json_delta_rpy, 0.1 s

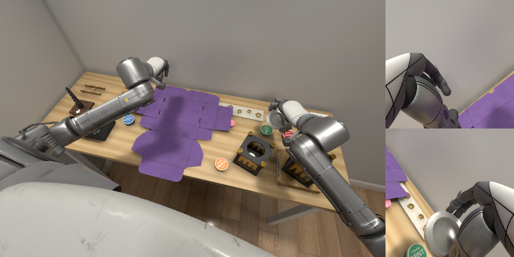R 633 -102 953, 35 8 -94, 76 56 33, 75, tips 11 6 134, 26 96 135, 7 98 135, -11 46 60. L 616 382 994, 31 8 -95, -95 -7 -31, 14, tips 16 -29 122, 18 -72 124, 6 -47 80, -11 -44 71. Base. Head 24 56. Camera 120 30 1510, 51 22 -83, 40 -92 0

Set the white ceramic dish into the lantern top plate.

{"right": {"position": {"x": -20.5, "y": 4.6, "z": 4.2}, "rotation": {"roll": -0.9, "pitch": 0.4, "yaw": 3.8}, "grip": 0.58, "thumb": {"thumb_x": 0.0, "thumb_y": 0.9, "thumb_z": -0.9}}}
